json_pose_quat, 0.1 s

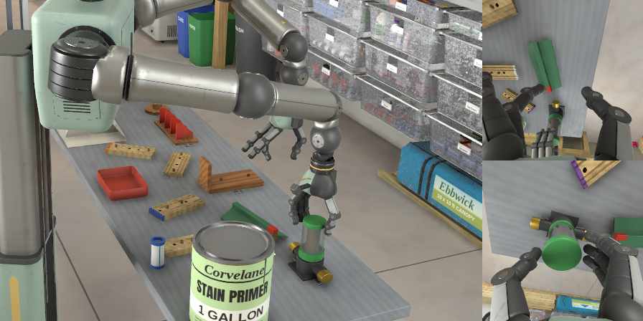R 610 10 1006, -1 0 -100, -70 72 1, 68, tips 0 -44 145, 23 42 146, 0 41 146, -23 42 147. L 536 267 1076, -7 -2 -100, 93 37 -7, 60, tips 0 40 145, 23 -103 129, 0 -38 147, -23 -103 129. Base. Camera 347 -1634 1901, 4 91 -41, 100 -1 6
{"right": {"position": [0.610, 0.010, 1.006], "rotation": [0.003, 0.375, -0.927, -0.003], "gripper": 0.068, "thumb": [0.000, -0.044, 0.145], "index": [0.023, 0.042, 0.146], "middle": [0.000, 0.041, 0.146], "ring": [-0.023, 0.042, 0.147]}, "left": {"position": [0.536, 0.267, 1.076], "rotation": [0.021, -0.562, -0.827, 0.028], "gripper": 0.060, "thumb": [0.000, 0.040, 0.145], "index": [0.023, -0.103, 0.129], "middle": [0.000, -0.038, 0.147], "ring": [-0.023, -0.103, 0.129]}, "base": [0.000, 0.000, 0.000]}

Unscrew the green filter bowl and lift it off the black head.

{"right": {"position": [0.611, 0.010, 1.006], "rotation": [0.006, 0.154, -0.988, 0.000], "gripper": 0.067, "thumb": [0.000, -0.043, 0.145], "middle": [0.000, 0.042, 0.147]}}
